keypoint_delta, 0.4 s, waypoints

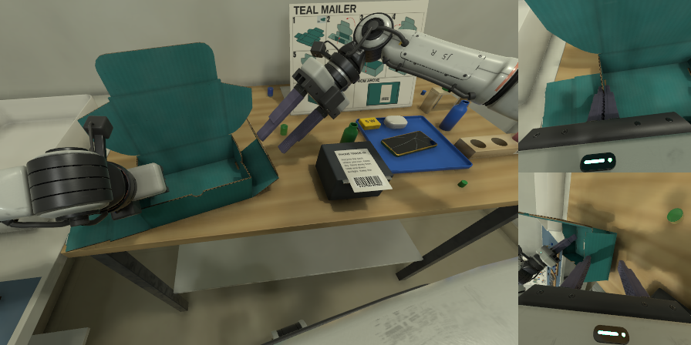R 34 314 371, -66 71 -25, 66 71 25, 66. L -247 384 280, -21 81 55, 93 0 36, 3. Base. Head -17 49. Camera 403, 0 75 66, 100 0 0

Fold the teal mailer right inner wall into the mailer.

R445502481498498498504504500 L500512501497503495506503498 B500500500
